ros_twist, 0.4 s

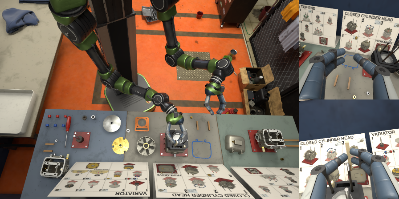R 686 -38 248, 87 -50 1, -49 -87 -3, 5, tips 0 -11 144, 12 10 146, -12 11 146. L 656 224 261, 85 -33 -41, -37 -93 -1, 18, tips 0 18 146, 12 -17 147, -12 -17 146. Base. Camera 740 -253 1080, -34 23 -91, 48 88 4

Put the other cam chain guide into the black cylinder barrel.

right_twist: {linear: {x: 0.000, y: -0.002, z: -0.078}, angular: {x: 0.02, y: 0.00, z: 0.00}}
right_gripper: {position: 0.000}
right_thumb: {thumb_x: 0.000, thumb_y: 0.000, thumb_z: 0.000}
right_index: {index_x: 0.000, index_y: 0.000, index_z: 0.000}
right_middle: {middle_x: 0.000, middle_y: 0.000, middle_z: 0.000}
left_twist: {linear: {x: 0.000, y: 0.000, z: 0.000}, angular: {x: 0.00, y: 0.00, z: 0.00}}
left_gripper: {position: 0.018}
left_thumb: {thumb_x: 0.000, thumb_y: 0.000, thumb_z: 0.000}
left_index: {index_x: 0.000, index_y: 0.000, index_z: 0.000}
left_middle: {middle_x: 0.000, middle_y: 0.000, middle_z: 0.000}
cmd_vel: {linear: {x: 0.000, y: 0.000}, angular: {z: 0.000}}
